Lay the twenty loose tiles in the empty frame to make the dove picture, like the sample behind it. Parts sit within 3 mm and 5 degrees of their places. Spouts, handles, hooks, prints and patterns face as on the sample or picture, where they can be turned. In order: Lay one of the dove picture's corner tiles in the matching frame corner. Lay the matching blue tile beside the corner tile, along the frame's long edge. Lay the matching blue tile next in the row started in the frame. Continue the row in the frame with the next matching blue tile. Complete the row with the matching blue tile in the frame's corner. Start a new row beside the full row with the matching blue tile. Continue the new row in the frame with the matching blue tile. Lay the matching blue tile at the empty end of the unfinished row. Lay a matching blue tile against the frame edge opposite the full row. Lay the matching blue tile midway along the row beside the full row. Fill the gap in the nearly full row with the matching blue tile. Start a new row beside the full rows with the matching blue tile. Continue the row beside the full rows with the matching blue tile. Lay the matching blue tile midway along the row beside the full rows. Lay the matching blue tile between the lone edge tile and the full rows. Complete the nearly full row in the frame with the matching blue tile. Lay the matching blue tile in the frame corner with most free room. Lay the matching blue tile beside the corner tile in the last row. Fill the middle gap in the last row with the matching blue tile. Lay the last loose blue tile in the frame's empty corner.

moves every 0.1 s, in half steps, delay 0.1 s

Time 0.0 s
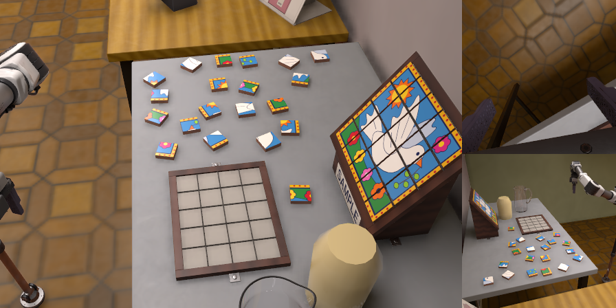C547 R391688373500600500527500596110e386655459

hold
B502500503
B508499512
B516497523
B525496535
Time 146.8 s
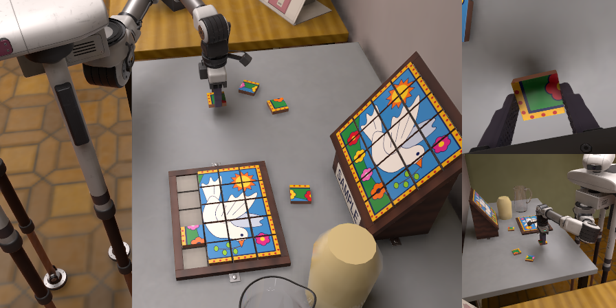C547 R489727512501600501514501401050e447670593

R474502381498502502500
R472502381
R472502381e616498399
R469504379e615512389
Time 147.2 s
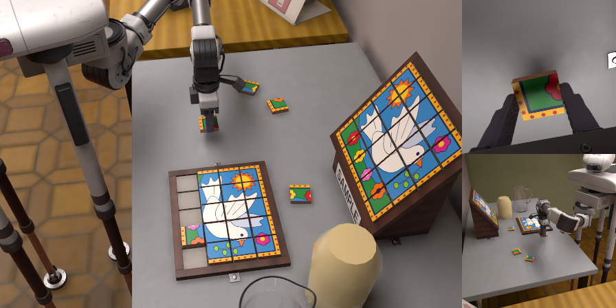C547 R483728487500600501513501401050e471661576

R467506380e597498378
R466506384e584502372
R465506392e572520376
R467506406e554516387
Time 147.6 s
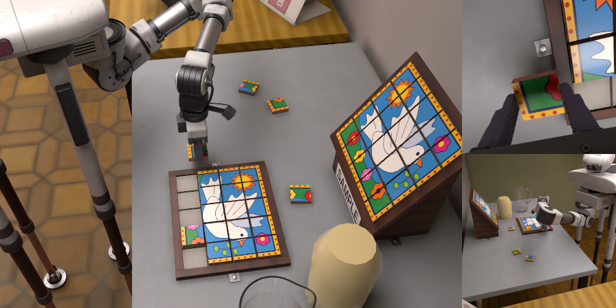C547 R476729462500600501513501401050e493662550

R477508431
R485508456
R493506481
R497502494
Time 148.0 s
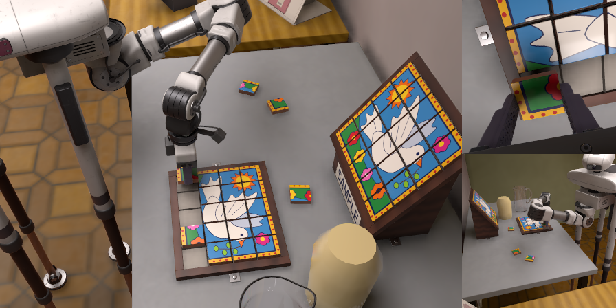C547 R471731446500600501513501401050e501664531

hold
hold
R502510500500502500500
R504520501
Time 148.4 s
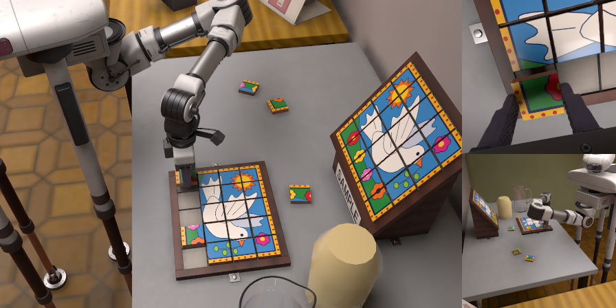C547 R470731445500600500513500401050e501664530

R502522502
R500520500
R500514500
R500508500498500500510
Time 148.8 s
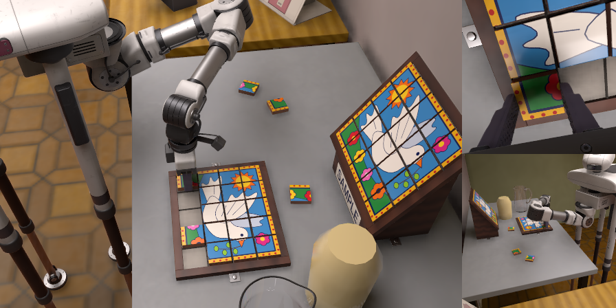C547 R470736445500600500512500401050e502666530

R500502500498500500509
R502502500
hold
hold
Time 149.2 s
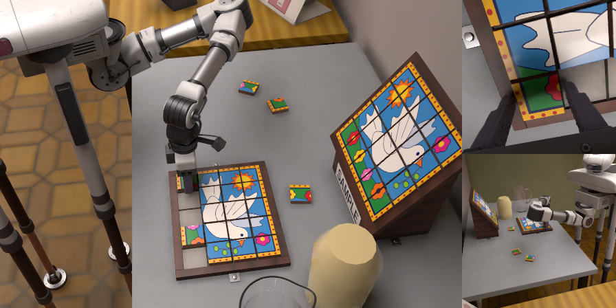C547 R471736445499600499512499401059e502666531

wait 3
R500484500
R502470500500502500500
R518466499500512500500
R540468496500528500500
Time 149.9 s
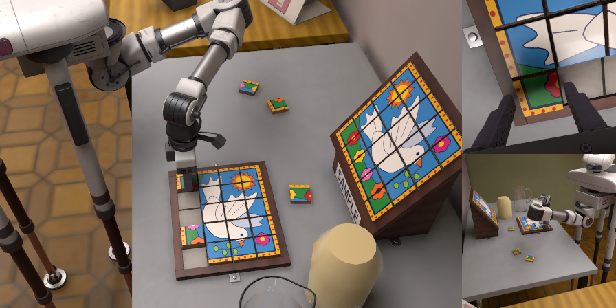C547 R471733445499600499512499401059e501665531

R571474489500550500500
R599480485500568498500
R617486484500580498500
R623490485500586500500
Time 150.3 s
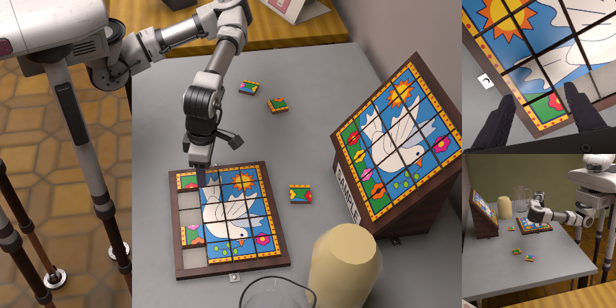C547 R485728443499600499478499402059e502668533

R625496485500588500500
R625500483500588498500
R625504483499588496500
R625506483500586498500
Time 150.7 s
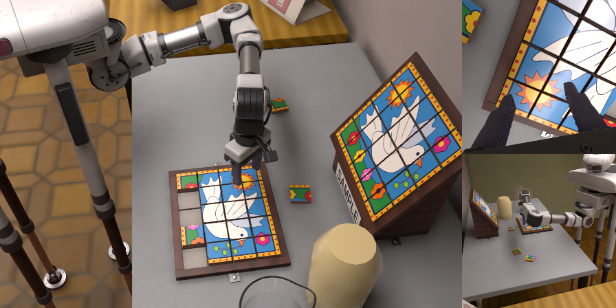C547 R514727439499600500419499441059e505676529

R617508482500582498500
R603512484500572498500
R575516489497554496500
R549516492497534496500
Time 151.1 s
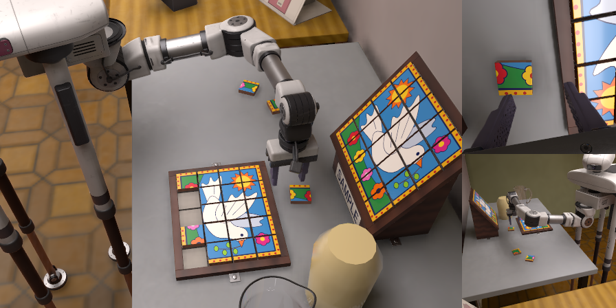C547 R535728437499600501401499487059e506679522

R524510496500516498500
hold
hold
hold
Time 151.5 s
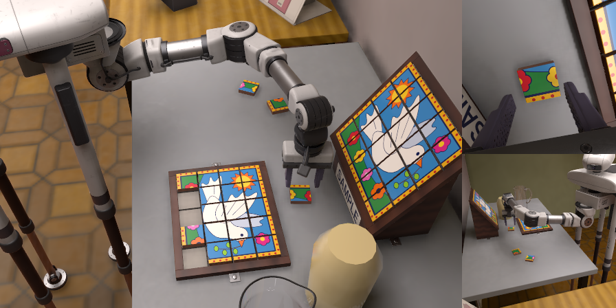C547 R542731436500600500400500503059e507681519

R500520498
R497540496
R498542498
R500530500
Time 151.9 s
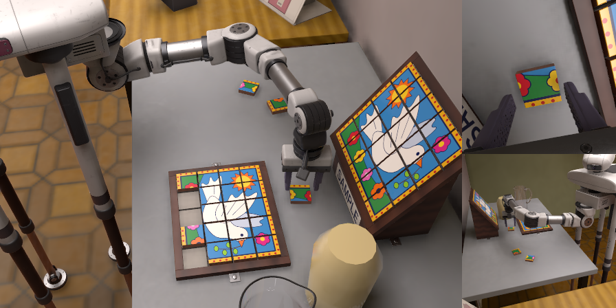C547 R542735435500600500400500503059e507683519

R500518500
R500510500
hold
hold
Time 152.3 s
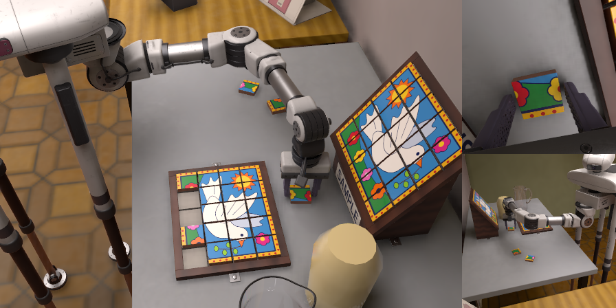C547 R542739435500600500400500503059e507685520

R500498500500502500487
hold
R500500500500500500500
hold
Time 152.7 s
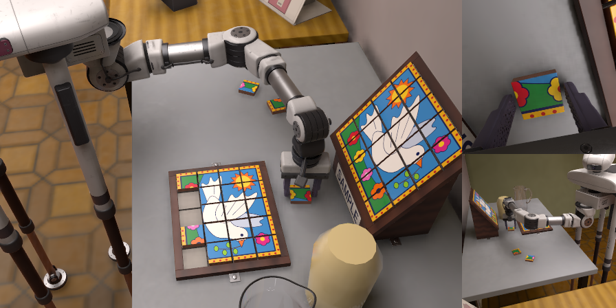C547 R542739435500600500400500504059e507685520

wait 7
R500502500
hold
hold
R500480500
R496460501500498500500
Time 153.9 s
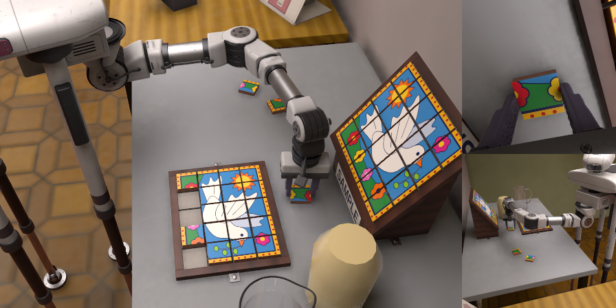C547 R541739435500600500400500504050e507685520

R482454499500486500500e498484502
R461460498502472500500
R431468496504450499500
R404474494504432499500
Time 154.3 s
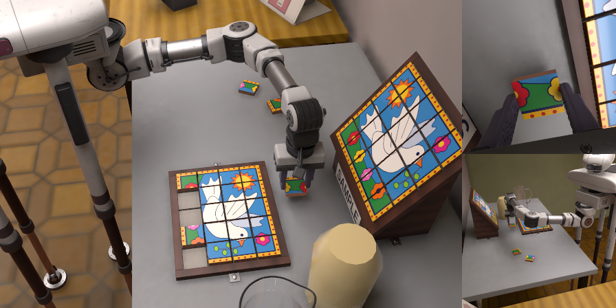C547 R533729435500600501402501482050e506680521

R386482493504420499500
R379488492504416501500
R379496492506414499500
R377500492506412499500
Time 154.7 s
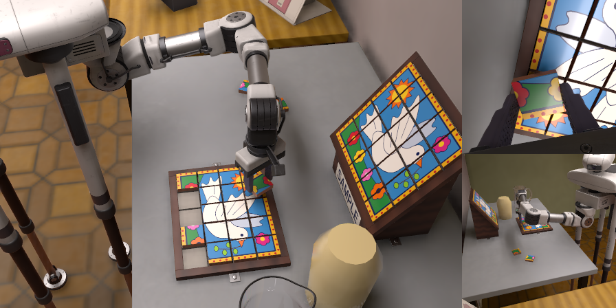C547 R512726434500600504423503436050e506675522

R377504492506412497500
R380504494506414497500
R388508493506418497500e495472466
R400510493506428497500
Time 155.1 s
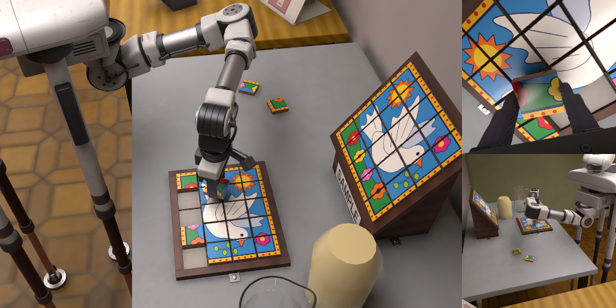C547 R486727433500600508477507403050e504668518

R426512495504446497500
R453512497502466498500
R478508499500484500500
R492504499500494500500
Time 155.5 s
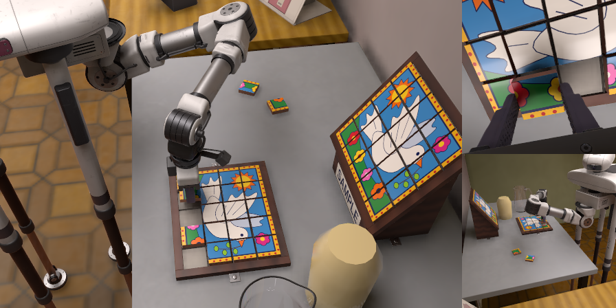C547 R472730432499600510512510401050e503663512

hold
hold
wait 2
R502512500
R500522500
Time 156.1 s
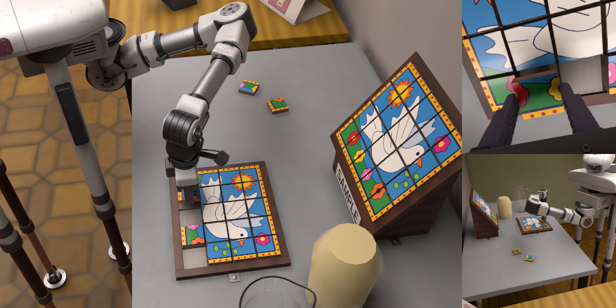C547 R472730432499600510512510401050e503663512

R500526500
R500522500
R500514498
R500508500500500500510
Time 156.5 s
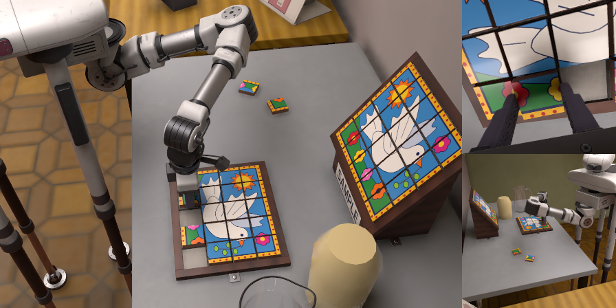C547 R472734432499600510512510401050e504665511

R500504500500500500509
hold
hold
hold
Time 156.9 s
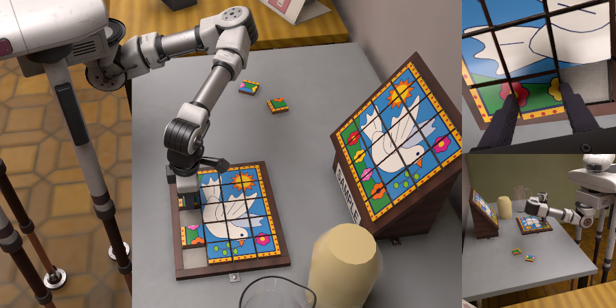C547 R472736432499600510512510401050e504666511

hold
hold
hold
R500486500
R501470504
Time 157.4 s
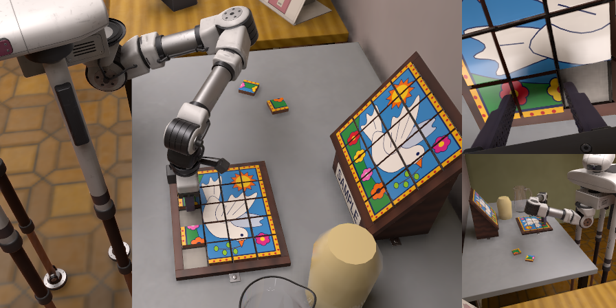C547 R472735432499600510512510401059e504665511

R507468519500504500500
R514476540500506500500
R527482573498510500500
R537482598498514500500e486512620
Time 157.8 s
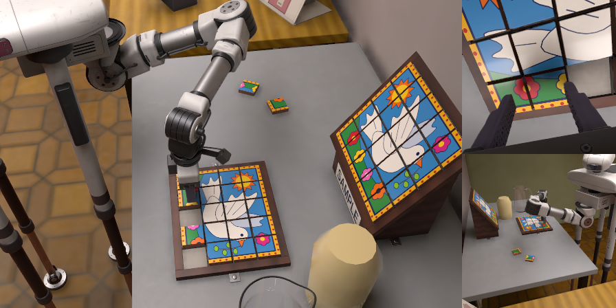C547 R474729437499600509509509401059e502663522

R542486615498516502500
R545490621498516502500
R545492625498516500500
R545494625498516500500
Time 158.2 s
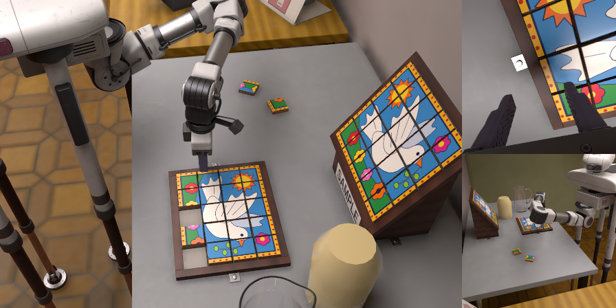C547 R483727459499600507499507400059e497666544

R545496625498516500500
R547498622498516500500
R547500622498518500500
R547502622498518500500e398516590
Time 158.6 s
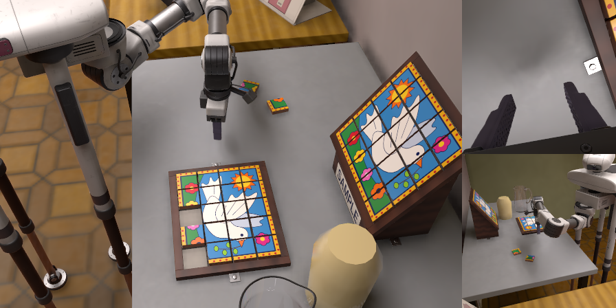C547 R494726488500600505486504401059e476676578

R547504624498516500500e396510577
R545506625498516500500e402520563
R547508622498516500500e415534551
R547508620498518500500e421512538
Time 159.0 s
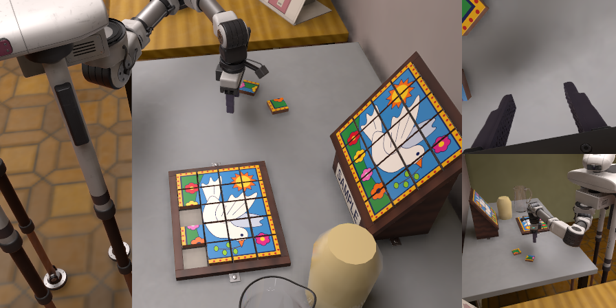C547 R503726512500600502475502403059e459678589

R544510613498516498500e431492525
R538512601498514498500e444498519
R528514575500510498500
R519516546500506500500
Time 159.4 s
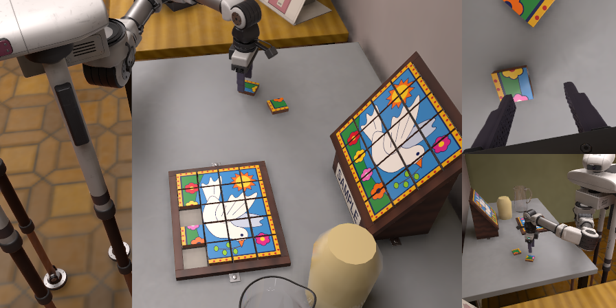C547 R512729536500600500464500407059e444680596

R509510521500504500500
hold
hold
hold
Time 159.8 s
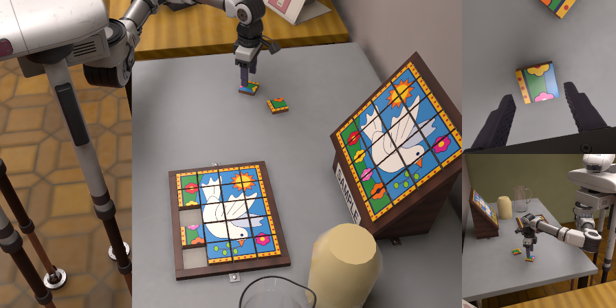C547 R514731542500600500461500408059e442682597

hold
hold
R502500498
hold
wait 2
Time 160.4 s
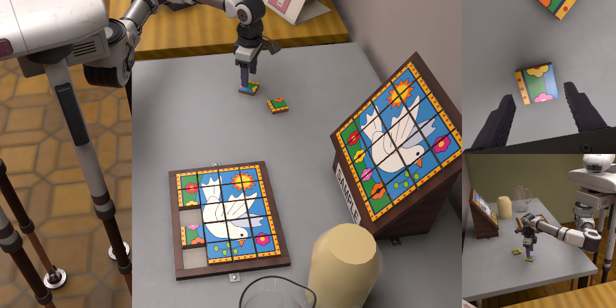C547 R514731542500600500461500408059e442682597

R500518500
R502536502
R502538502
R502530502
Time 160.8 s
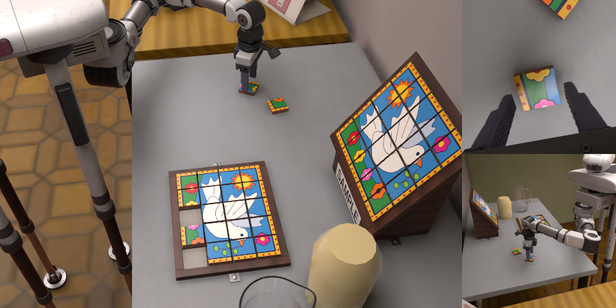C547 R515736542500600500461500408059e442684597

R500518500
R500508500
hold
hold
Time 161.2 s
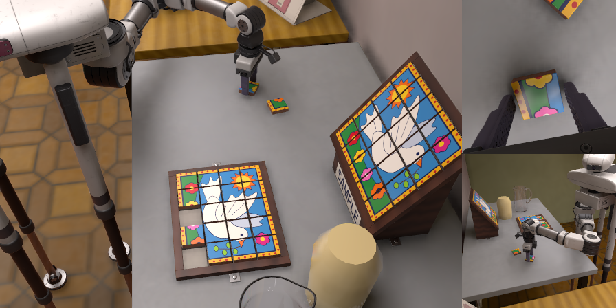C547 R515739542500600500461500408059e442686597

R500500500500500500487
hold
hold
hold
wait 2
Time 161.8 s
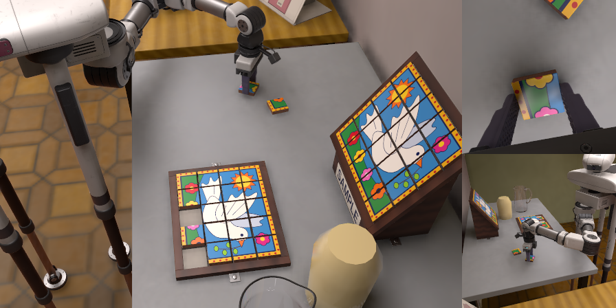C547 R515739542500600500461500408050e442686597

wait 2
R500478500
R500460498500502500500
R496462486500512500500
R492474471500526500500
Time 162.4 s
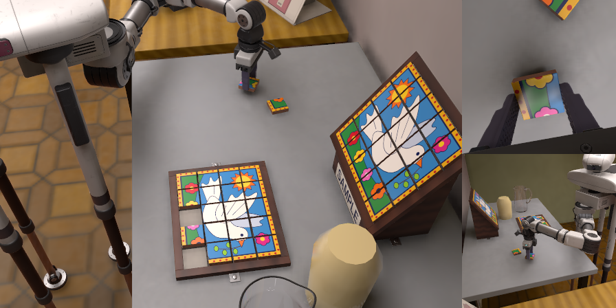C547 R515734542500600500460500408050e442684597

R484482450502548498500
R477484431502568498500
R473486419502578498500
R471488415500582500500
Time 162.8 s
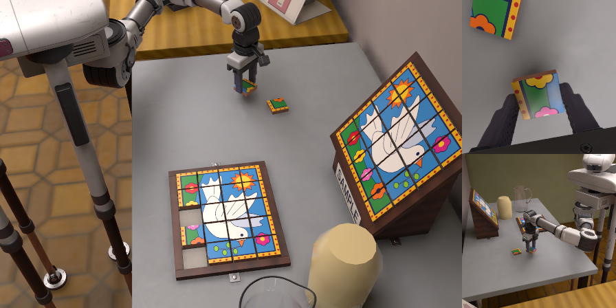C547 R511730530502600501427502431050e447682595

R471490413500584500500e555508477
R473490413502584500500e561506475
R473492413502584498500e566504466
R473494413502584498500e567502461
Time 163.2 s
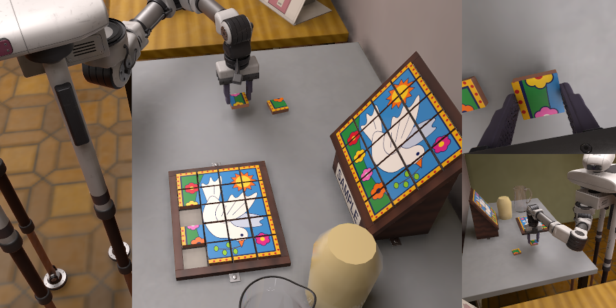C547 R504727511503600501401503486050e458682591

R471496413502584500500e572502453
R471496415504584499500
R473496413504584497500e568482443
R473498413504584497500e562464440
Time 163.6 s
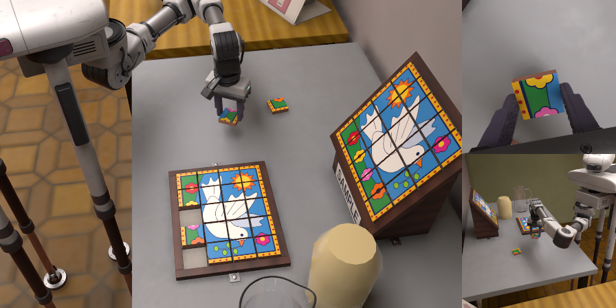C547 R498726490505600501416503554050e477681578

R473500413504584499500e562470432
R473500413504584499500
R473500413504584499500
R473500415504584499500
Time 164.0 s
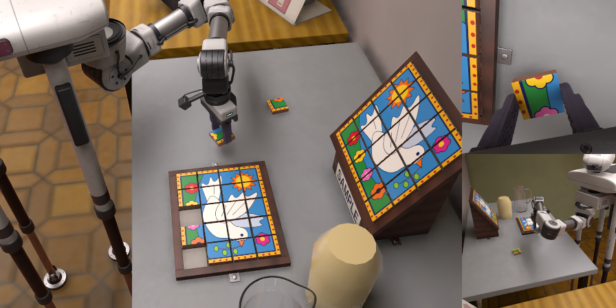C547 R492726474506600501457502590050e487677566

R471502413506584499500
R471502413506584499500
R473502413506584499500
R473502413506584499500
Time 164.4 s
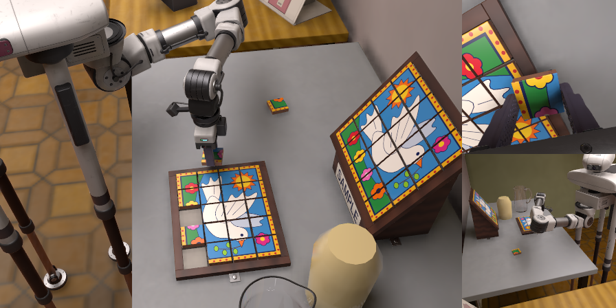C547 R486726456507600502518497598050e499677546

R473504413506584499500
R473504413506584499500
R473504413506584499500
R473506415506582499500
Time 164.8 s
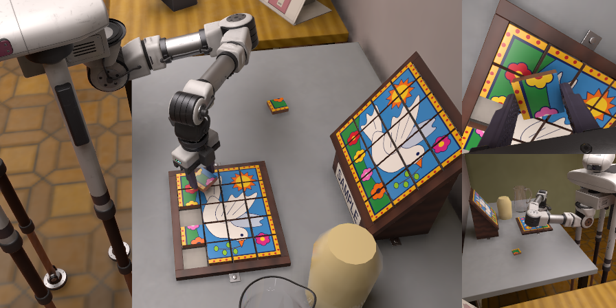C547 R479727435509600502577492563050e506678518

R474506421506576499500
R477506429506568499500
R482506448504552499500
R489508467502532500500
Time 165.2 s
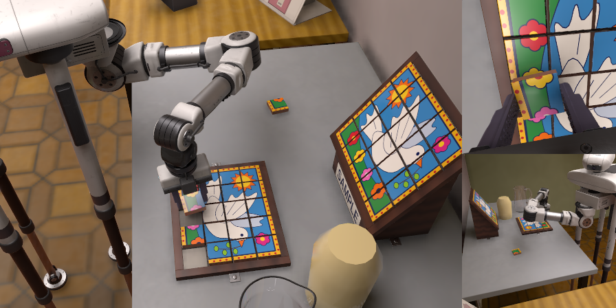C547 R474729421510599502597490522050e507678504

R496504484500516500500
hold
hold
hold
hold
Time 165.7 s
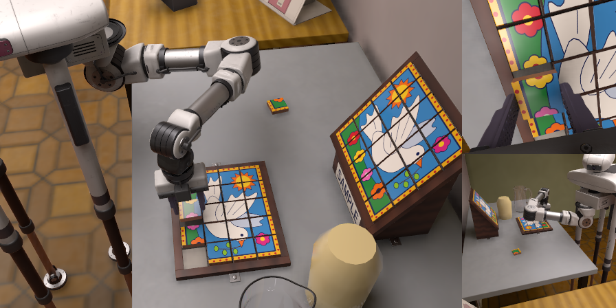C547 R473730418510599501599490512050e506679499

R498512500
R498524500
R498526500
R500522500
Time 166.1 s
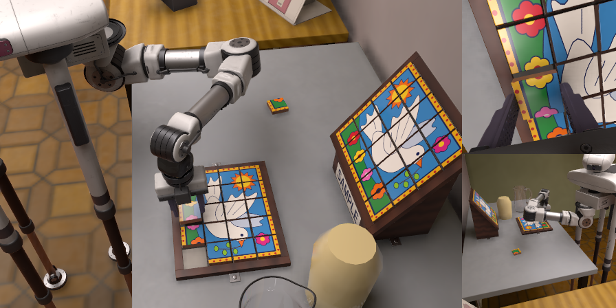C547 R473733418510599501599490512050e506680499

R500516500
R500510500500500500510
R500504500500500500509
hold
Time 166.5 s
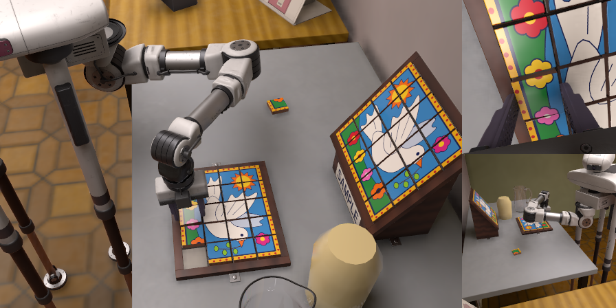C547 R473736418510599501599490512051e507682499

hold
hold
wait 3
R500484502
R501470504500498498500e501492504
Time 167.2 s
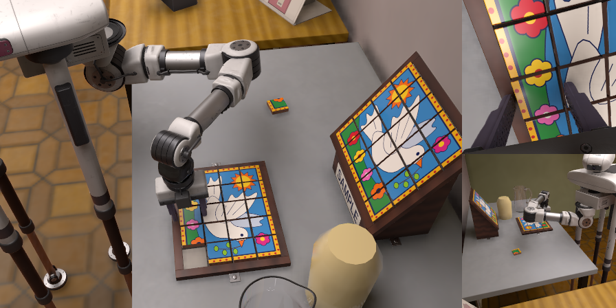C547 R473736418510599501599490512059e507682499

R509470517500492498500
R519478533500484500500
R535482559498472500500
R549482582498460500500e493458600
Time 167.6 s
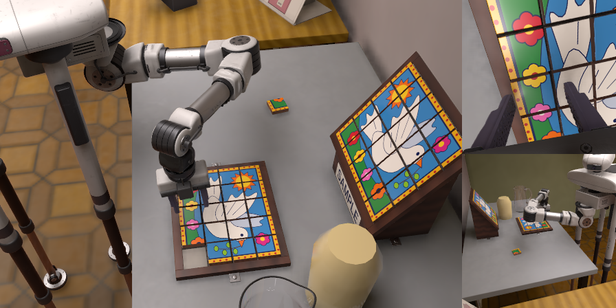C547 R475730422511599502598489518059e507680503

R557486596498454500500e486456620
R560488600498452500500
R560492602498450500500
R560494602498450500500
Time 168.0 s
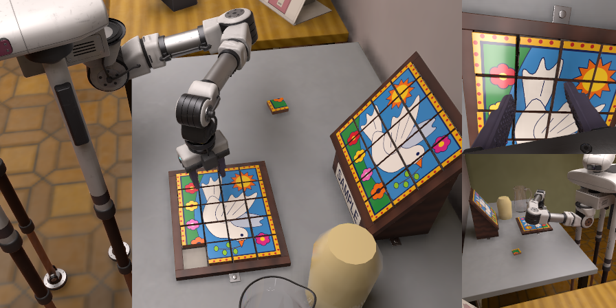C547 R487727441510599503587490548059e504674527

R558496602496452501500
R560498602496452501500
R560498602498450502500
R560498602498450502500
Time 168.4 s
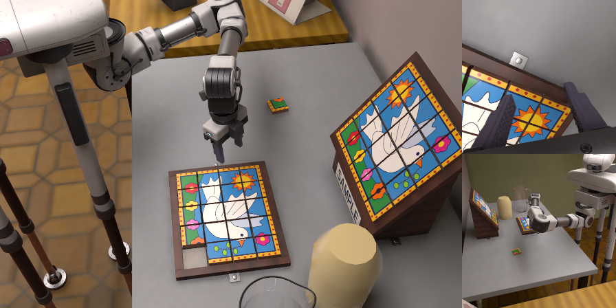C547 R500726463508600503564492576059e496675551

R560500600496450503500
R560504602496450503500
R560506602498452502500
R560506600498452502500
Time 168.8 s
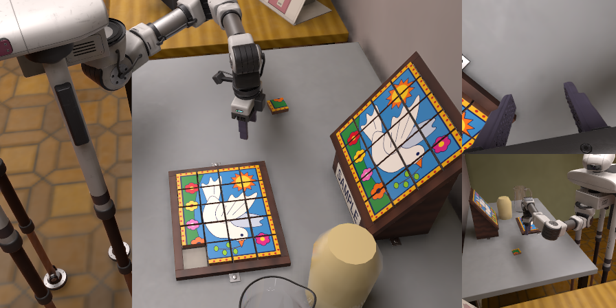C547 R513726484505600503532496595059e484678569

R560506600496450503500
R560508600496450503500
R557510593496454503500
R549512582498460502500
